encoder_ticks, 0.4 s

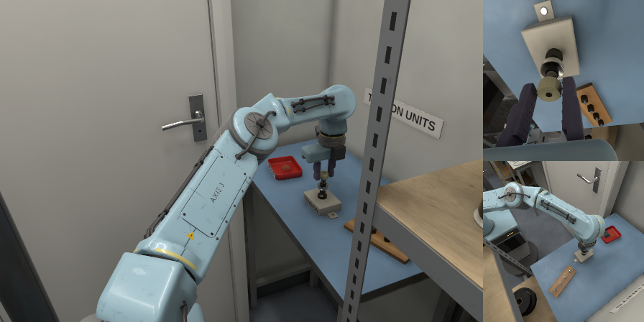R joints -53 74 -53 40 21 97 83, 609 448 104, -1 0 -100, 100 0 -1, 31. Torso joints 524. Camera 126 -249 609, 28 83 -49, 94 -35 -5
1441,2889,1448,2505,2290,3154,2988,31,524

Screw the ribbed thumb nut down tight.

1466,2869,1578,2479,2181,3124,2477,31,524
